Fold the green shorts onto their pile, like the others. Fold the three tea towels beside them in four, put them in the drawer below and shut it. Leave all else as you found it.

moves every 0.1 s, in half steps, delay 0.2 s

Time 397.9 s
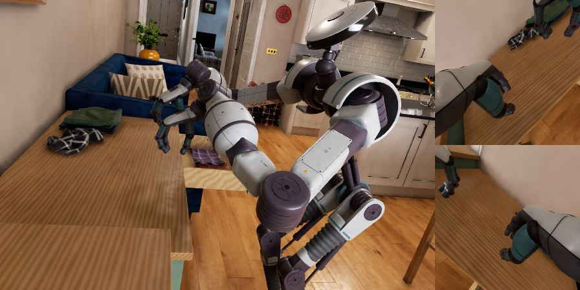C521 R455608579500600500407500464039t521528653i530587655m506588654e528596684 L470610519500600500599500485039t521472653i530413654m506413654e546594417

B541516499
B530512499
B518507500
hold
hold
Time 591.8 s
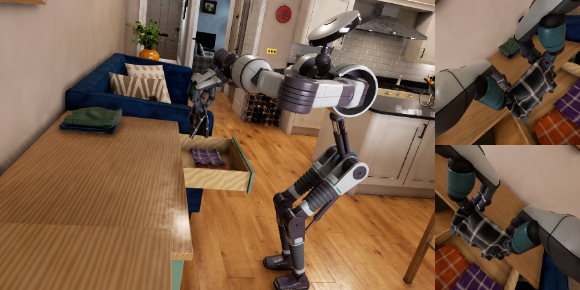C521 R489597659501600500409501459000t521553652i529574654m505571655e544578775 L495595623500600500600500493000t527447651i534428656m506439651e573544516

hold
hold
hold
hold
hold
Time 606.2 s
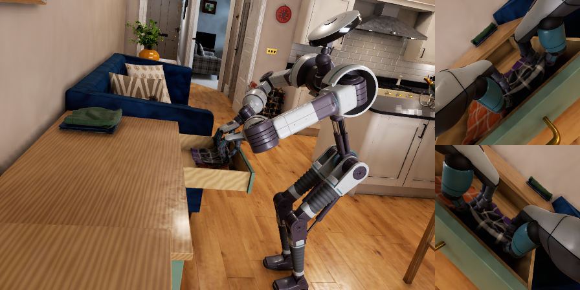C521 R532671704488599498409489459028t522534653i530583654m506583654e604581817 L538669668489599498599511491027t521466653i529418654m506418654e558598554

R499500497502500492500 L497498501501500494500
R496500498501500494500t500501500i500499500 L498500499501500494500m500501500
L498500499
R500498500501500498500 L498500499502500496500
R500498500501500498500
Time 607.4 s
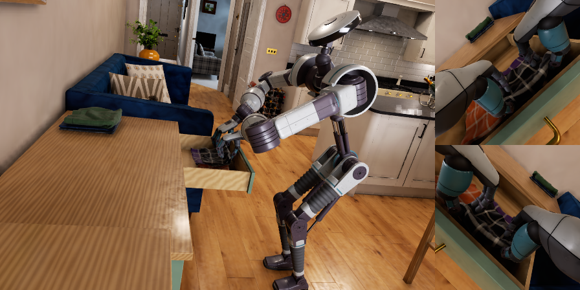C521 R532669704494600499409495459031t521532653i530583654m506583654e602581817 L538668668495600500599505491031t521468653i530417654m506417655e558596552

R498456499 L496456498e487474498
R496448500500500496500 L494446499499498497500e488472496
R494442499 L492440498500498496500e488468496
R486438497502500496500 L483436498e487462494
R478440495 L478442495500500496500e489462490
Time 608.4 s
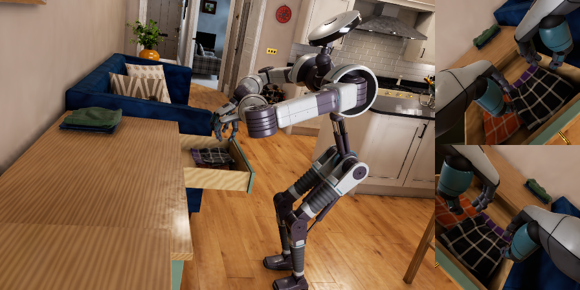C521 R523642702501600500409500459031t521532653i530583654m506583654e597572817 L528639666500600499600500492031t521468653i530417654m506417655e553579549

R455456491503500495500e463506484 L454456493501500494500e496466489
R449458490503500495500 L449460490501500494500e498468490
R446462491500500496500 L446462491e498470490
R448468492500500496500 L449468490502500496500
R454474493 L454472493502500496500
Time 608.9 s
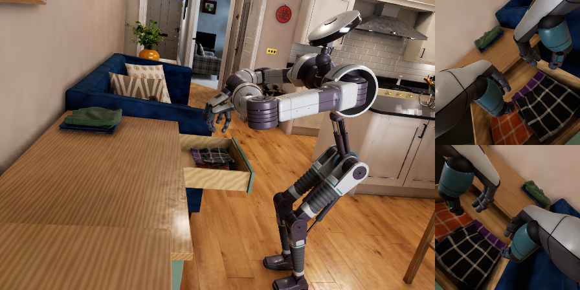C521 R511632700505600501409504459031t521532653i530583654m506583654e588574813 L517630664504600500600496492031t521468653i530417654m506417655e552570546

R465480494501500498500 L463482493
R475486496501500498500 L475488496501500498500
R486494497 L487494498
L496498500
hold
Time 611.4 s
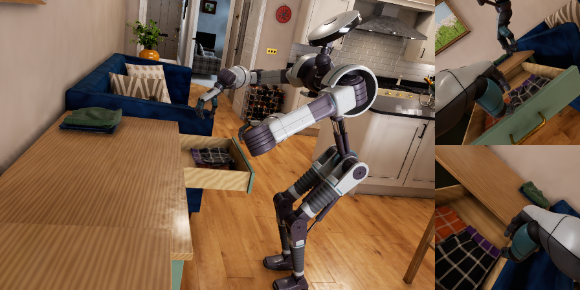C521 R503627699507600501409507459031t521532653i530583654m506583654e582577809 L562644670457590504590543493038t521471653i530413654m506413655e563612561

L543522504501500521500e574580499
L552536504500500527500e581586503
L550542503501496530500e578576506
L547548501502494532500e576566505
L539554502501494534500e584562498
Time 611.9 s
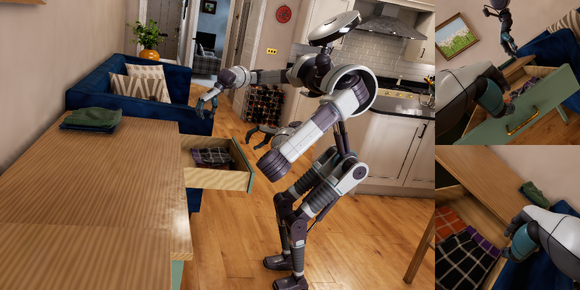C521 R503627699507600501409507459031t521532653i530583654m506583654e582577809 L572650670441581503581559495038t521471653i530413654m506413655e583633562

L533560501501496534500e594560491
L524558501501496530500e587550488
L518552500501496525500e572536489
L510540498500498518500e553524493
L505528498501498512500e534514495
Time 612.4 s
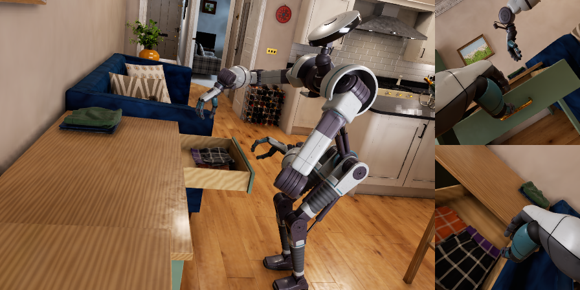C521 R503627699507600501409507459031t521532653i530583654m506583654e582577809 L580664670420560501560580499038t521471653i530413654m506413655e604647560

Le517506497
L500502500501500503500
L500502500
hold
hold
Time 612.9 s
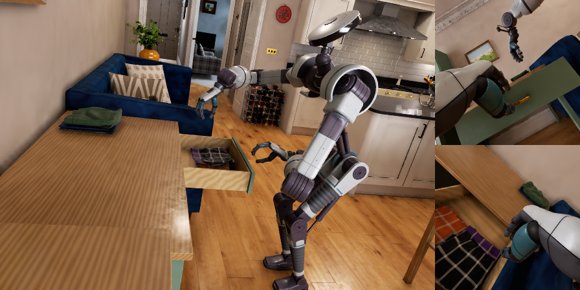C521 R503627699507600501409507459031t521532653i530583654m506583654e582577809 L580666670418557500557582500038t521471653i530413654m506413655e609649560

L499508502499498502500e515508501
L497516501499496506500e532516503
L497524501500492509500e547522504
L493528501501492512500e555524507
L490530502500490513500e557524511
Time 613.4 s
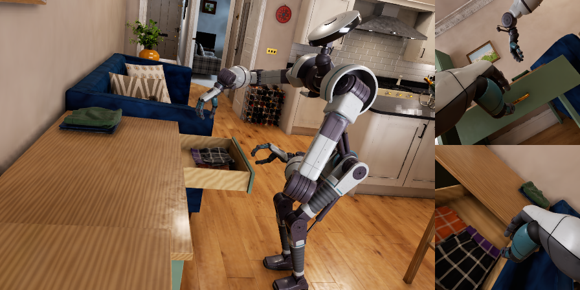C521 R503627699507600501409507459031t521532653i530583654m506583654e582577809 L579669670415553497553585502038t521471653i530413654m506413655e614652560

L484528501498490513500e555522514
L478522500499490511500e550518512
L474520498498492508500e546516510
L472514497499494506500e544514506
L473510495500494504500e539510506
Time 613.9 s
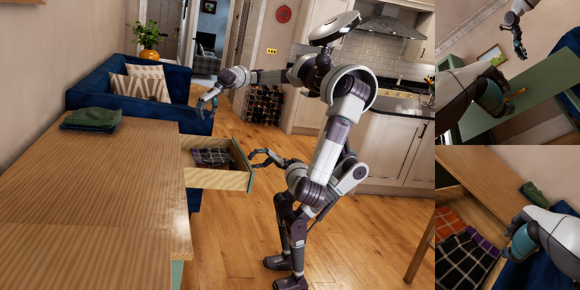C521 R503627699507600501409507459031t521532653i530583654m506583654e582577809 L574675670411545489545589505038t521471653i530413654m506413655e628657563

L478506495e530508504
L483502498501498503500e519504503
Le511502501
hold
hold
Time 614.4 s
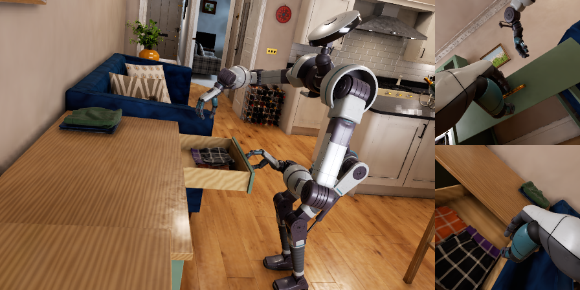C521 R503627699507600501409507459031t521532653i530583654m506583654e582577809 L569676669411543487542590507038t521471653i530413654m506413655e635659565

Lt500497500i500502500m500503500
Lt500494500i500504500m500505500
Li500504500m500505500
Lt500496500i500504500m500505500
Lt500497500i500504500m500505500
Lt500497500i500504500m500505500
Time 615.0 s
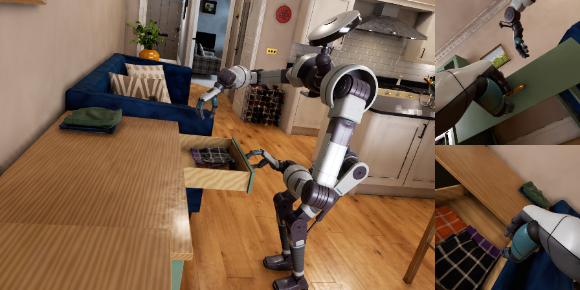C521 R503627699507600501409507459031t521532653i530583654m506583654e582577809 L569676669411543487542590506027t521466653i529417654m506419655e635659564

Lt500496500i500505500m500505500
Lt500496500i500505500m500505500
Lt500496500i500505500m500506500
Lt500496500i500505500m500506500
Lt500496500i500505500m500500499
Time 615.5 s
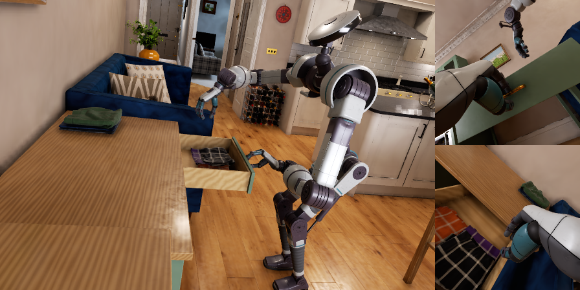C521 R503627699507600501409507459031t521532653i530583654m506583654e582577809 L569676669411543487542590506016t521461653i529423655m506425655e635659564

Lt500496500i500505500
Lt500496500i501500500m500499499
Lt500496500
Lt500496500i500499499
Lt500496500
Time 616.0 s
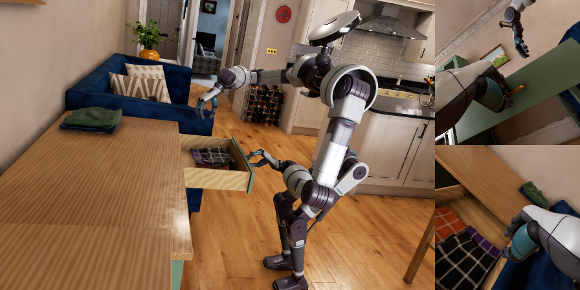C521 R503627699507600501409507459031t521532653i530583654m506583654e582577809 L569676669411543487542590506008t522455653i530426655m506426655e635659564

Lt500496500
Lt500498500i500501500
Lt501486495i500510497m500506498
Lt503474488i499519493m500510496
Lt504467483i499523490m500513494
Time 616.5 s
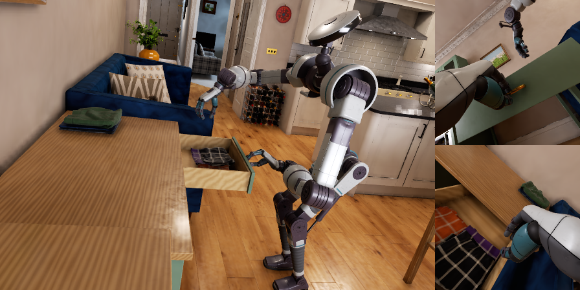C521 R503627699507600501409507459031t521532653i530583654m506583654e582577809 L569676669411543487542590506002t522449653i530427654m506427654e635659564

hold
Li500522491
Lt504471486m501510495
hold
hold
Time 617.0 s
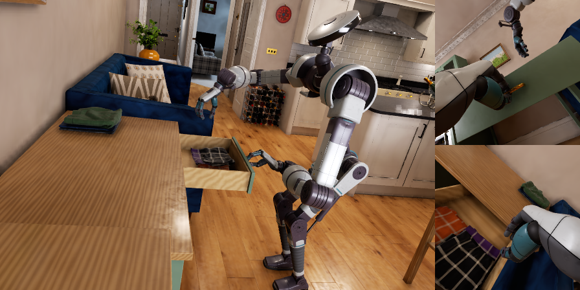C521 R503627699507600501409507459031t521532653i530583654m506583654e582577809 L568677669411543487542590506000t522446651i530430653m506430653e635659564

hold
L504494502
L499494502
L491492500
L481492497t504471486
L469492495t504470485
L458492495m500503499
L448492492
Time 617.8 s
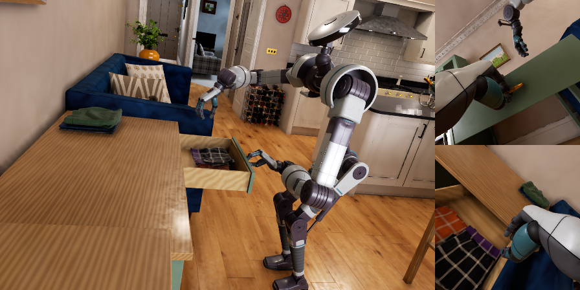C521 R503627699507600501409507459031t521532653i530583654m506583654e582577809 L566677669411543487542590506000t521445651i530434652m506437650e634659564

L436492490
L431492490
L431492490
L431492490501500498500
L432492488
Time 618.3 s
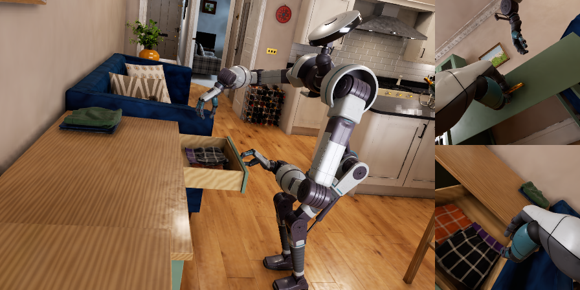C521 R503627699507600501409507459031t521532653i530583654m506583654e582577809 L554677667410542487542591506000t521446651i530435652m506437650e629657563

L432492488
L429492489
L429492489
L430492487
L432492488
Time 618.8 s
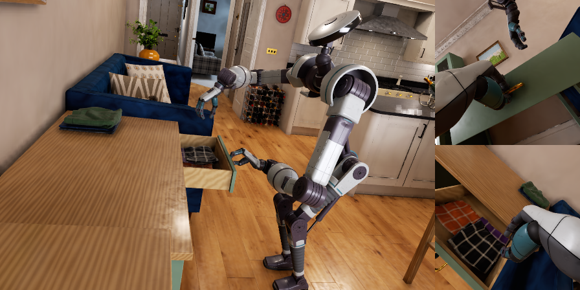C521 R503627699507600501409507459031t521532653i530583654m506583654e582577809 L539677665411543487542590506000t520446651i530435652m506437650e623656563

L430492487
L430494487
L430492487
L430492487
L432494488
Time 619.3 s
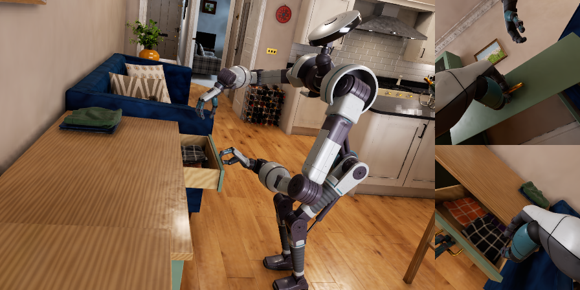C521 R503627699507600501409507459031t521532653i530583654m506583654e582577809 L524677662411543487542590506000t521446651i530435652m506437650e617654563

L432492488
L430492487
L430494487
L430494487
L435492487
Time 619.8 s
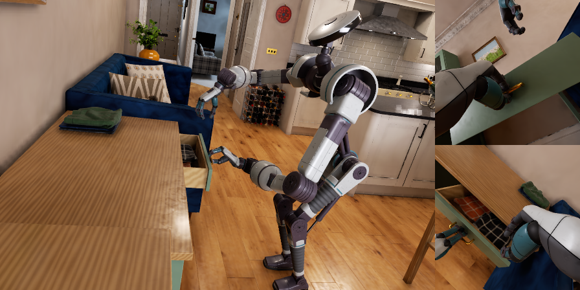C521 R503627699507600501409507459031t521532653i530583654m506583654e582577809 L507677660411543487542590506000t520446651i530435652m506437650e612652565

L441492488
L449494490
L457492492
L465492494
L470492494
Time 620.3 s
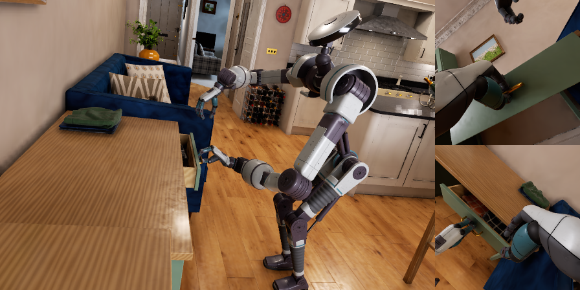C521 R503627699507600501409507459031t521532653i530583654m506583654e582577809 L496677658411543487542590506000t520446651i530435652m506437650e607651566

hold
L483492494
hold
hold
L488494496
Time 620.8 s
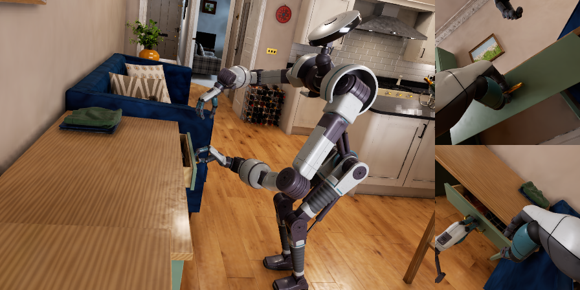C521 R503627699507600501409507459031t521532653i530583654m506583654e582577809 L494677658411543487543590506000t520446651i530435652m506437650e606650567

L487492495
L482492495
L479492494
L476492495
L477492493
L479492494
L479492494
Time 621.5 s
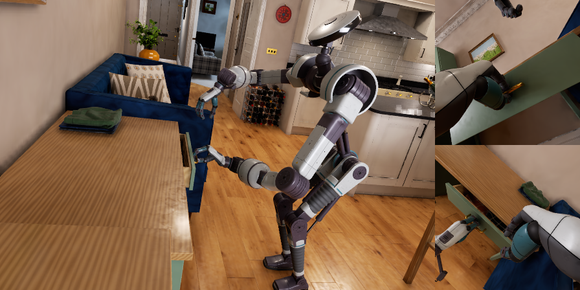C521 R503627699507600501409507459031t521532653i530583654m506583654e582577809 L491677657411543487542590506000t520446651i530435652m506437650e605650567

L479492494
L479492494
L479492494
L479492494
L477492493
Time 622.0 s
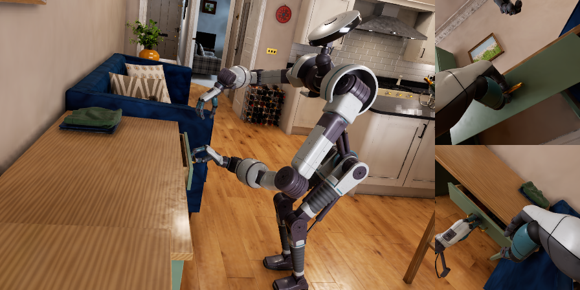C521 R503627699507600501409507459031t521532653i530583654m506583654e582577809 L489677657411543487542590506000t520446651i530435652m506437650e604650568

L477492493
L477492493e482492500
L479492494
L477492493
L479492494
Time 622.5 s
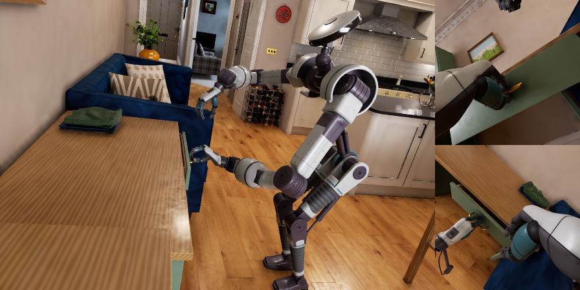C521 R503627699507600501409507459031t521532653i530583654m506583654e582577809 L486677657411543487542590506000t520446651i530435652m506437650e602649568

L479492494
L479492494
L477492493
L477492493
L479492494
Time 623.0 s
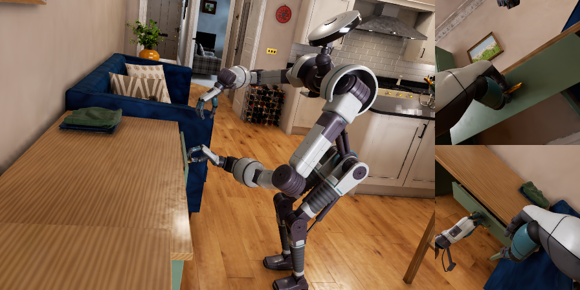C521 R503627699507600501409507459031t521532653i530583654m506583654e582577809 L483677656411543487542590506000t520446651i530435652m506437650e600648569

L479492494
L479492494
L477492493
L477492493
L477492493
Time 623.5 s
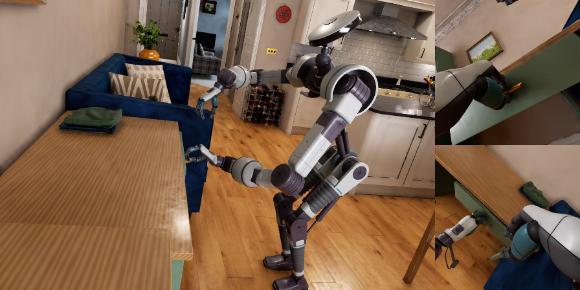C521 R503627699507600501409507459031t521532653i530583654m506583654e582577809 L481677656411543487543590506000t520446651i530435652m506437650e599648569

L477490493
L477490493
L477492493
L479490494
L479490494
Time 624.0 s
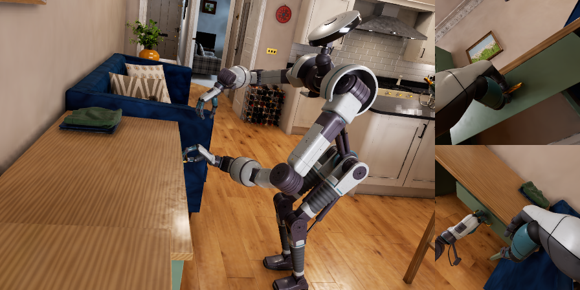C521 R503627699507600501409507459031t521532653i530583654m506583654e582577809 L478677655411543487543590506000t520446651i530435652m506437650e598648570

L479490494
L477490493
L479490494
L477492493e484490501
L472492493
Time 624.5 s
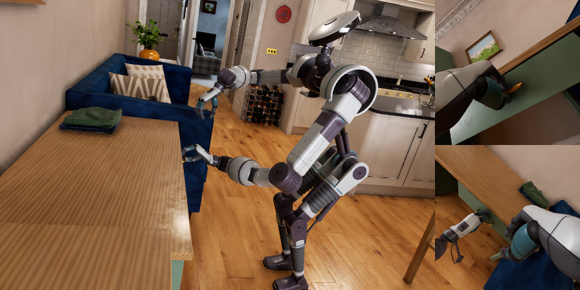C521 R503627699507600501409507459031t521532653i530583654m506583654e582577809 L475677655411543487543590506000t520446651i530436652m506437650e597647571

L500502500500500500500
hold
hold
Li499516493m501503499
hold
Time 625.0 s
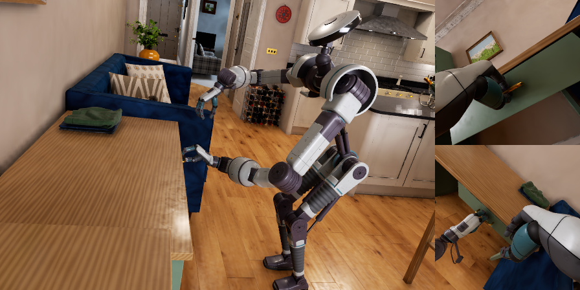C521 R503627699507600501409507459031t521532653i530583654m506583654e582577809 L476677655410542487542591506000t520444651i530435652m506437650e597647571

hold
L496494498t505473487i499514493m500502499
L498494499t503492495i499501498m500492501
L500492500t502517502i500483502m499482503
L502492501t501529503i500481502m500475504
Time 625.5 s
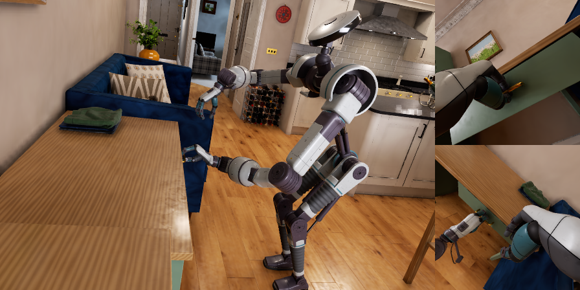C521 R503627699507600501409507459031t521532653i530583654m506583654e582577809 L476677655411543487542590506000t520445651i530434652m506435651e597647570

Lt501529503i500478503m500476504
L497496496i500478502m500477503
L495494497t500507500i500479502m500480503
L493494496i500480502m499482503
L491492496i500482502m499484503
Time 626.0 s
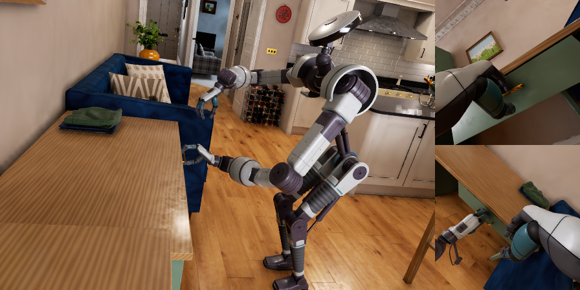C521 R503627699507600501409507459031t521532653i530583654m506583654e582577809 L478676656410543487542590506040t521475653i530416653m506413652e598647570

L491492496i500483502m499485503
Li500483502
L489494495
L489492495m500490503
L489492495i500485501
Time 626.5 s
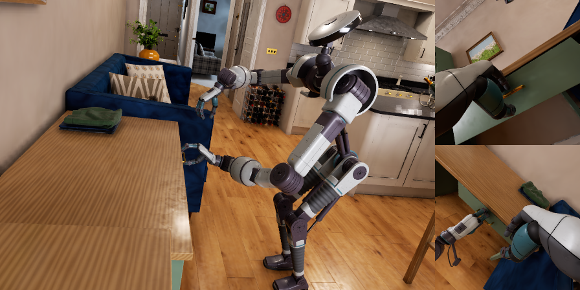C521 R503627699507600501409507459031t521532653i530583654m506583654e582577809 L479675656410542488542591506048t521476653i530409654m506405654e598648569

Li500486501m500493503
hold
Lm500494502
Li500488501m500495502
hold
Li500489502m500496502
hold
L493498496m500497501
L499498497i501489501
L510496498m500498500
